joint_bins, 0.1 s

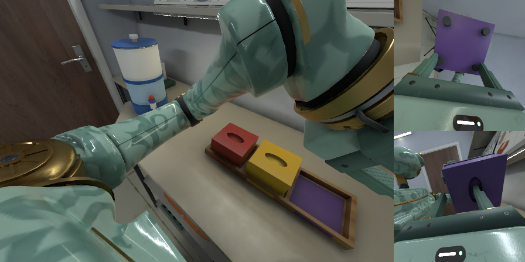R joints 28 84 -24 137 12 49 -130, 360 -159 284, 7 92 38, 100 -6 -2, 63. L joints 87 13 -42 134 94 -92 146, 364 -85 314, 24 -90 -36, 0 -38 93, 96. Torso joints 234. Base. Head 42 43. Camera 173 55 413, 54 49 -68, 67 -74 0

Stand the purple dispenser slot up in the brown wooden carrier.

128 128 128 128 128 128 128 146 128 128 128 128 128 128 128 200 128 128 128 128 128 128
